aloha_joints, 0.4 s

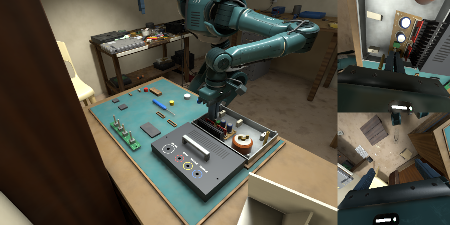R joints 139 52 -109 114 -55 97 -121, 357 -215 307, 0 0 -100, 0 100 0, 110. L joints 104 116 -110 114 -98 86 113, 235 541 46, 1 0 -100, 92 40 1, 4. Torso joints 358. Base. Camera 501 1058 477, -16 -80 -58, -97 24 -6
[1.815, 2.029, -1.911, 1.989, -1.719, 1.497, 1.966, 0.04, 2.430, 0.901, -1.908, 1.981, -0.960, 1.699, -2.112, 1.00, 0.358, 0.000, 0.000, 0.000]

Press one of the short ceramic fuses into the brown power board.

[1.809, 2.016, -1.928, 1.985, -1.724, 1.485, 1.995, 0.00, 2.429, 0.900, -1.908, 1.981, -0.960, 1.698, -2.112, 1.00, 0.358, 0.000, 0.000, 0.000]
